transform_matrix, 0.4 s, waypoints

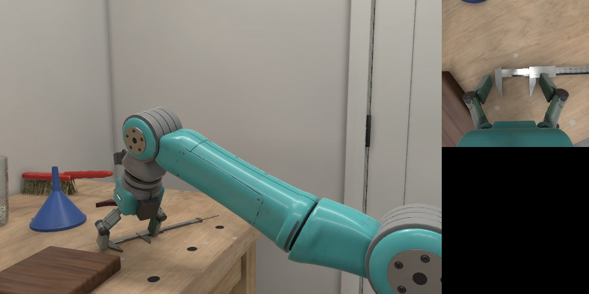R 951 501 10, 45 14 -88, 30 -95 0, 89. Camera 268 571 272, 93 -35 -14, -35 -94 -1
matrix: 0.838 0.302 0.454 0.951 0.265 -0.953 0.144 0.501 0.477 0.000 -0.879 0.010; gripper: 0.089

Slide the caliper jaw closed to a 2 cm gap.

matrix: 0.836 0.301 0.458 0.948 0.262 -0.954 0.148 0.501 0.482 -0.004 -0.876 0.014; gripper: 0.062
